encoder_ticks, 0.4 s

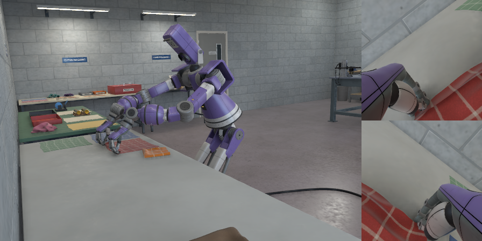R joints 95 22 -78 60 44 -53 46, 694 -113 814, 0 1 -100, 100 3 0, 0, tips 15 51 119, 22 57 125, 3 56 124, -13 51 122. L joints 82 17 -53 63 26 -63 40, 686 112 815, 1 0 -100, -100 -3 -1, 0, tips 14 -48 123, 22 -51 126, 5 -49 125, -13 -47 122. Torso joints 410. Base. Camera 1116 1665 1257, -47 -86 -18, -87 48 -5
3125,2296,1159,2729,2552,1448,2569,0,15,51,119,22,57,125,3,56,124,-13,51,122,2986,2247,1440,2769,2348,1327,2504,0,14,-48,123,22,-51,126,5,-49,125,-13,-47,122,410,0,0,2048

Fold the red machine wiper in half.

3129,2275,1162,2682,2566,1460,2542,0,19,69,109,20,36,116,4,47,120,-13,51,122,2998,2230,1441,2725,2354,1343,2487,0,20,-79,106,19,-29,115,5,-40,120,-13,-47,122,410,0,0,2048
